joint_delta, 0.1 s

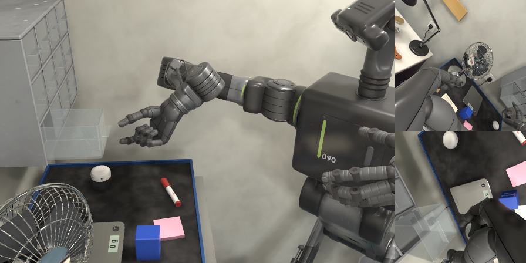R joints 99 79 -71 137 -123 105 58, 416 -410 327, 93 -37 -7, -18 -26 -95, 28, tips 15 18 124, 15 78 125, 6 44 69, -10 40 63, -22 40 57. L joints 78 48 -26 121 95 -76 108, 380 87 458, -11 -96 -27, -95 2 30, 96, tips 15 12 123, 21 -106 124, 4 -106 125, -13 -107 122, -28 -104 102. Torso joints 299. Camera 924 237 789, -67 -56 -49, -65 76 1

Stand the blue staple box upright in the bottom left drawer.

R503498494502503513405522t500483500i500516500m500500505r500500502l500500502
